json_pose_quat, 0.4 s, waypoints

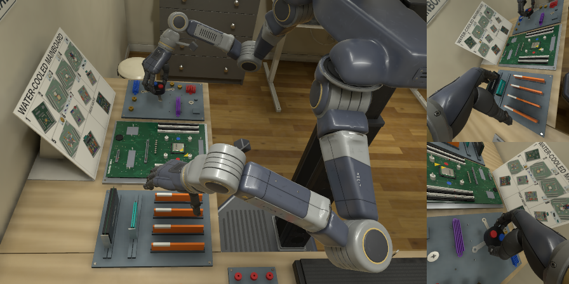R 491 -255 71, 0 0 -100, 69 73 0, 46, tips 15 16 124, 24 76 125, 6 77 125, -10 42 57, -22 42 51. L 413 308 192, 0 0 -100, -71 70 0, 96, tips 15 12 123, 21 -106 124, 4 -106 125, -13 -107 122, -28 -104 102. Base. Camera 424 746 825, -12 -69 -72, -99 6 10
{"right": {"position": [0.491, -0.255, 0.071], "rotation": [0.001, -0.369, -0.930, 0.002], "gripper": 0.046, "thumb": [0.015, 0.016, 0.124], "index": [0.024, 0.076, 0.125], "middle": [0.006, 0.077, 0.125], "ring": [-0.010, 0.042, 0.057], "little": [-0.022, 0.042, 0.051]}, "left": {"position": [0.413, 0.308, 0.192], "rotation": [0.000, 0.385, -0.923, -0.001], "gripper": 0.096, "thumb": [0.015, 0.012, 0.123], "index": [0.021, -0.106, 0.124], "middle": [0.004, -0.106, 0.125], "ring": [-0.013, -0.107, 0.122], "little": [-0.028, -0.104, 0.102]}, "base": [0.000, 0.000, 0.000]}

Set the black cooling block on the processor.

{"right": {"position": [0.464, -0.168, 0.076], "rotation": [0.001, -0.518, -0.856, 0.002], "gripper": 0.031, "thumb": [0.017, 0.045, 0.117], "index": [0.023, 0.062, 0.122], "middle": [0.006, 0.063, 0.121], "ring": [-0.010, 0.042, 0.056], "little": [-0.021, 0.041, 0.051]}, "left": {"position": [0.413, 0.309, 0.192]}}
